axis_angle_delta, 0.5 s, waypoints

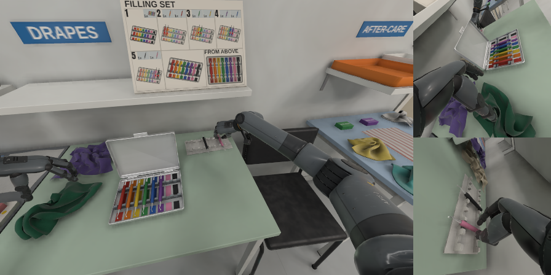R 763 -175 823, 49 3 -87, 24 96 17, 3, tips 17 32 123, 25 60 124, 6 44 74, -13 40 66. L 478 429 911, -1 -1 -100, -58 82 0, 94, tips 17 9 123, 29 -102 125, 6 -102 125, -18 -102 121. Base. Head -8 38. Camera 136 -12 1322, 78 -11 -62, -14 -99 0

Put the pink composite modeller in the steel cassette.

right position: -0.1 -0.1 -1.3; gripper: 0.1; thumb: 0.1 0.9 -0.2; index: -0.1 -0.8 -0.3; middle: 0.0 0.0 -0.5; ring: 0.0 0.0 -0.4
left position: 0.0 0.1 -0.1; rotation: -0.10 -0.02 0.99 0.4; gripper: 9.4; thumb: 0.0 0.0 0.0; index: 0.0 0.0 0.0; middle: 0.0 0.0 0.0; ring: 0.0 0.0 0.0
head: 0.0 -0.1
